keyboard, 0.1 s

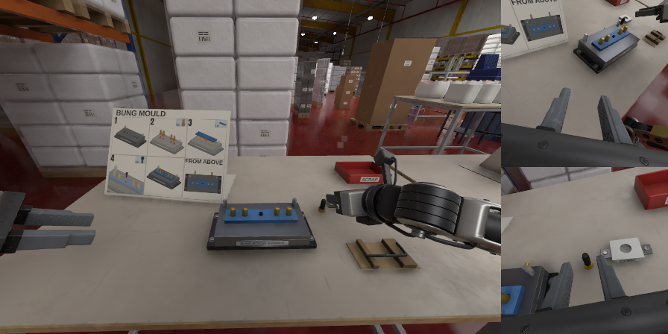R 225 281 383, -12 53 84, 99 0 15, 33. L -268 219 218, 64 56 53, 64 1 -77, 39. Base. Head -5 27. Camera 1220, 0 45 89, 100 0 0

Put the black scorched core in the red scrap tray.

R> f5 w2
